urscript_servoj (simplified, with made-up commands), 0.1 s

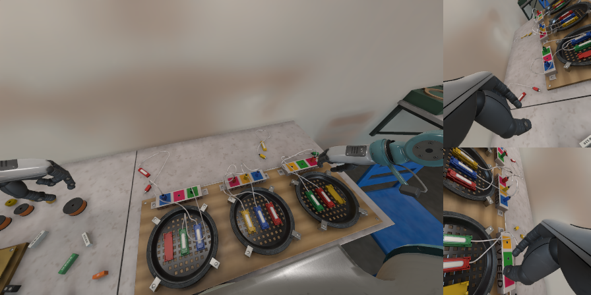R joints 88 116 -97 129 96 -35 -46, 338 -443 110, 20 -20 -96, 69 72 -1, 11, tips 15 28 124, 15 65 125, 6 44 74. L joints 101 84 -92 112 111 -58 -37, 438 329 169, 0 0 -100, -50 86 0, 14, tips 15 -26 124, 15 -67 126, 6 -44 74. Torso joints 263. Base. Head -16 48. Camera 162 -21 524, 64 -18 -74, -27 -96 0
right: servoj([1.5273, 2.0263, -1.6953, 2.2526, 1.6707, -0.6039, -0.8100])
right: rq_move(225)
right: set_thumb([0.015, 0.028, 0.124])
right: set_index([0.015, 0.065, 0.125])
right: set_middle([0.006, 0.044, 0.074])
left: servoj([1.7553, 1.4590, -1.6090, 1.9631, 1.9436, -1.0092, -0.6524])
left: rq_move(218)
left: set_thumb([0.015, -0.026, 0.124])
left: set_index([0.015, -0.067, 0.126])
left: set_middle([0.006, -0.044, 0.074])
set_torso([0.263])
set_base([0.000, 0.000, 0.0000])
set_head([-0.2767, 0.8365])

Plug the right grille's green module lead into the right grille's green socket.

right: servoj([1.4981, 2.0056, -1.6778, 2.2740, 1.3708, -0.5444, -0.4505])
right: rq_move(226)
right: set_thumb([0.015, 0.028, 0.125])
right: set_index([0.015, 0.065, 0.126])
left: rq_move(220)
left: set_thumb([0.015, -0.027, 0.124])
left: set_index([0.016, -0.067, 0.125])
set_head([-0.2743, 0.8365])
